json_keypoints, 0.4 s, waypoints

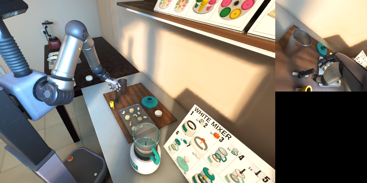R 433 -185 128, 0 0 -100, 41 -91 0, 27, tips 13 19 104, 20 59 106, 6 59 105, -8 34 56. Base. Camera -191 -677 726, 70 35 -62, 44 -90 -1
{"arm": {"points": [432.9, -184.5, 248.4, 423.2, -163.5, 128.3, 442.3, -206.5, 128.5], "thumb": [12.7, 19.4, 104.2], "index": [19.7, 58.7, 105.6], "middle": [5.5, 59.3, 105.2], "ring": [-8.5, 33.8, 55.7]}, "base": [0.0, 0.0, 0.000]}

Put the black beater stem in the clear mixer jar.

{"arm": {"points": [431.3, -185.4, 211.6, 422.4, -163.8, 91.6, 441.5, -206.8, 91.7], "thumb": [12.8, 19.5, 104.6], "index": [19.8, 58.3, 105.5], "middle": [5.5, 59.4, 105.2], "ring": [-8.0, 33.8, 55.5]}, "base": [0.0, 0.0, 0.001]}
